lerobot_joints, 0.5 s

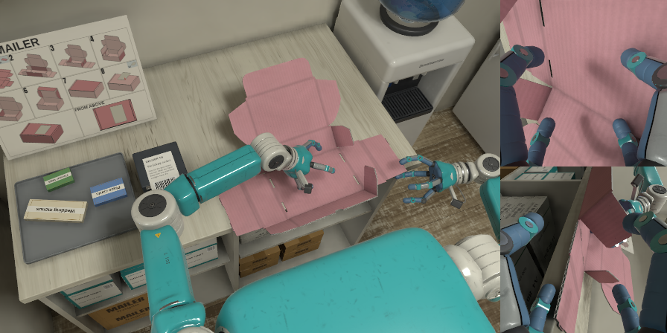R joints -11 44 21 99 128 -88 -35, 323 -380 885, 24 96 -14, 72 -8 69, 93, tips 0 -53 123, 53 0 124, 0 53 123, -53 0 124. L joints 79 17 -69 84 83 -49 34, 439 -159 900, 3 -68 -73, -72 50 -49, 90, tips 0 51 123, 53 0 123, 0 -53 123, -54 0 123. Torso joints 391. Base. Camera -70 240 1901, 48 -20 -85, -35 -94 2
{"right_j1.pos": -10.5, "right_j2.pos": 44.2, "right_j3.pos": 20.8, "right_j4.pos": 98.9, "right_j5.pos": 128.1, "right_j6.pos": -88.4, "right_j7.pos": -35.5, "right_grip.pos": 74, "right_thumb_x.pos": 0.0, "right_thumb_y.pos": -53.2, "right_thumb_z.pos": 123.2, "right_index_x.pos": 52.6, "right_index_y.pos": 0.0, "right_index_z.pos": 123.5, "right_middle_x.pos": 0.0, "right_middle_y.pos": 53.0, "right_middle_z.pos": 123.5, "right_ring_x.pos": -52.6, "right_ring_y.pos": 0.0, "right_ring_z.pos": 123.7, "left_j1.pos": 79.2, "left_j2.pos": 16.9, "left_j3.pos": -69.2, "left_j4.pos": 83.7, "left_j5.pos": 83.5, "left_j6.pos": -49.4, "left_j7.pos": 34.5, "left_grip.pos": 71, "left_thumb_x.pos": 0.0, "left_thumb_y.pos": 50.7, "left_thumb_z.pos": 123.5, "left_index_x.pos": 52.7, "left_index_y.pos": 0.0, "left_index_z.pos": 123.3, "left_middle_x.pos": 0.0, "left_middle_y.pos": -52.6, "left_middle_z.pos": 123.2, "left_ring_x.pos": -53.6, "left_ring_y.pos": 0.0, "left_ring_z.pos": 122.6, "t1.pos": 391.1, "forward.pos": 0.0, "left.pos": 0.0, "turn_left.pos": 0.0}

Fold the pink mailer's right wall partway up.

{"right_j1.pos": -8.7, "right_j2.pos": 48.2, "right_j3.pos": 22.2, "right_j4.pos": 102.9, "right_j5.pos": 129.4, "right_j6.pos": -87.2, "right_j7.pos": -29.0, "right_grip.pos": 74, "right_thumb_x.pos": 0.0, "right_thumb_y.pos": -53.2, "right_thumb_z.pos": 123.1, "right_index_x.pos": 52.9, "right_index_y.pos": 0.0, "right_index_z.pos": 123.5, "right_middle_x.pos": 0.0, "right_middle_y.pos": 53.4, "right_middle_z.pos": 123.4, "right_ring_x.pos": -52.9, "right_ring_y.pos": 0.0, "right_ring_z.pos": 123.7, "left_j1.pos": 78.7, "left_j2.pos": 16.9, "left_j3.pos": -69.7, "left_j4.pos": 83.9, "left_j5.pos": 82.9, "left_j6.pos": -49.1, "left_j7.pos": 34.6, "left_grip.pos": 84, "left_thumb_x.pos": 0.0, "left_thumb_y.pos": 66.3, "left_thumb_z.pos": 121.3, "left_index_x.pos": 53.1, "left_index_y.pos": 0.0, "left_index_z.pos": 123.3, "left_middle_x.pos": 0.0, "left_middle_y.pos": -53.0, "left_middle_z.pos": 123.2, "left_ring_x.pos": -59.2, "left_ring_y.pos": 0.0, "left_ring_z.pos": 122.1, "t1.pos": 390.9, "forward.pos": -0.1, "left.pos": 0.0, "turn_left.pos": 0.0}
